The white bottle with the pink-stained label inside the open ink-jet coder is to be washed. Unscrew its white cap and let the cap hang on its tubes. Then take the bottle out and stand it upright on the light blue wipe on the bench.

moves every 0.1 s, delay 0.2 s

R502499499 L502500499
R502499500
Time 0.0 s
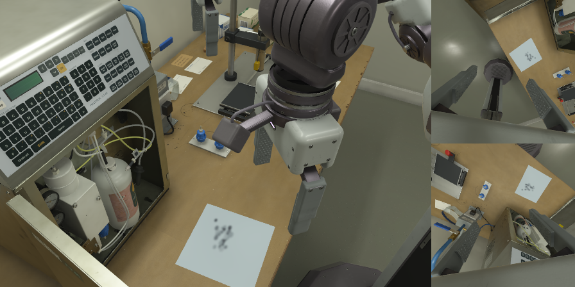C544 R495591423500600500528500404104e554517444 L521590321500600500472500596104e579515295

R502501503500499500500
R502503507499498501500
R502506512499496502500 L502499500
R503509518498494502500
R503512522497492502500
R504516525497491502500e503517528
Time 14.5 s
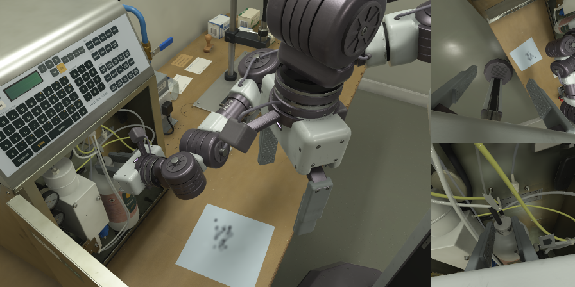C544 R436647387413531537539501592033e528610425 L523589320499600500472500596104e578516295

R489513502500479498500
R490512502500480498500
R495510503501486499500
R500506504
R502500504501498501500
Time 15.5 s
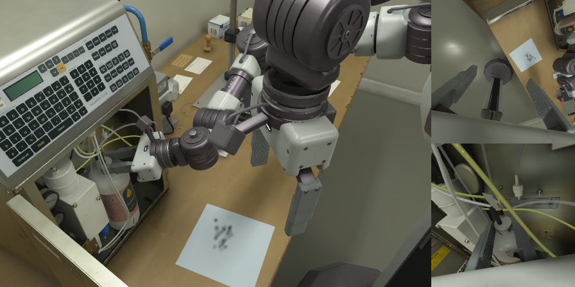C544 R436646386403523507507500600033e530604442 L521590321500600500472500596104e579515295

R503494500500502503500
R503495500500504499500
R503495500500508499500 L503500500
R504495500500512501500
R504495499500515502500
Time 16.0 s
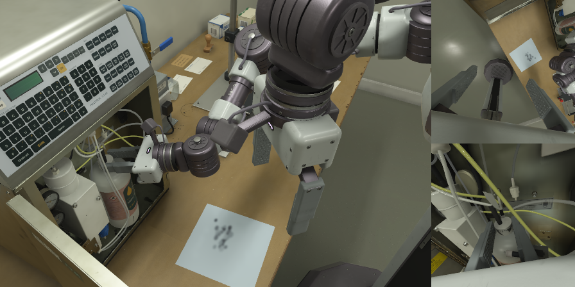C544 R436646387404521516516500599033e529605438 L521590321500600500472500596104e579515295

R503495498500516501500
R503495498500516501500
R503496498500516502500
R503495498500516502500 L503500500
R503495498500516501500
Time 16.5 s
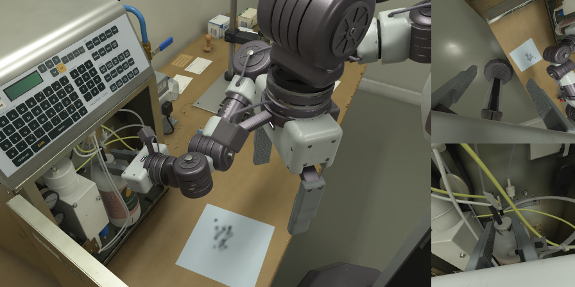C544 R437646389413521544545500589033e527609422 L521590321500600500472500596104e579515294

R504495498500516501500
R504496498500515501500 L503499499
R504495498500512501500
R503495498501509501500
R502496498501505501500
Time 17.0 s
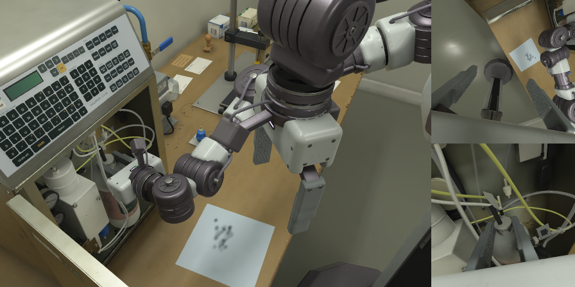C544 R438646389428521567568500573033e528612404 L521589321500600500472500596104e579515295

hold
hold
R502503497
R501509497501498501500
R501507497501493501500
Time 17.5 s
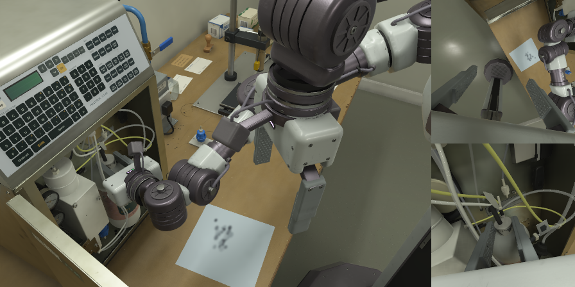C544 R438646389432521570572501570033e529613399 L521589321500600500472500596104e579515295

R500506497500486500500
R498506497500477499500
R498507496500470499500
R500506495501466499500
R502506494501465499500e504488559
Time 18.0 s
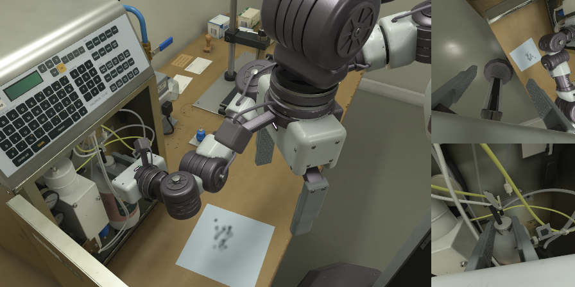C544 R437647388414519548549502587033e527610418 L521590321500600500472500596104e579515295

R503506494501471499500
R504505495502478498500
R504499496502487498500 L501500498
R504491498
R504490500500500500500
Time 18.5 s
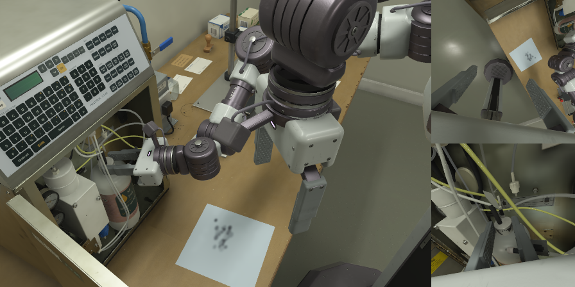C544 R436647386402520508508501600033e529604439 L521590320500600500472500596104e579515295

R505490501500505501500
R505493500500510501500
R504494499500513501500
R503495498500515502500
R502496498500516502500
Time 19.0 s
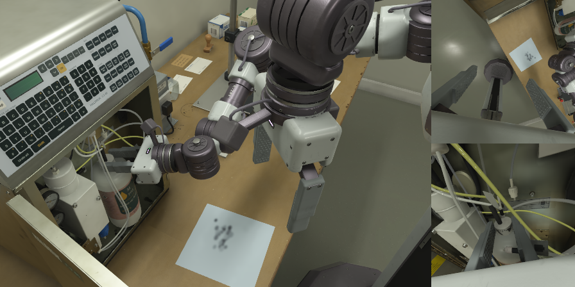C544 R437646388405521521522500598033e528605435 L521589321500600500472500596104e579515294

R503496498500516501500
R503496499500516501500 L503500499
R504495499501516502500
R504495498501516502500
R504496498500516501500
